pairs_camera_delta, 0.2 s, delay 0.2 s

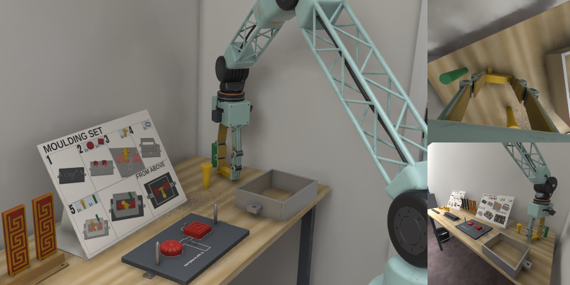R 49 87 1881, -3 95 31, 47 29 -83, 79. Base. Camera 702, 2 -95 -31

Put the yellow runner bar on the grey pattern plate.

position x=-3 y=-57 z=-41 rotation rx=-0.1 ry=-1.6 rz=-1.0 grip=-12 | base forward=+0 left=+0 turn_left=+0.0
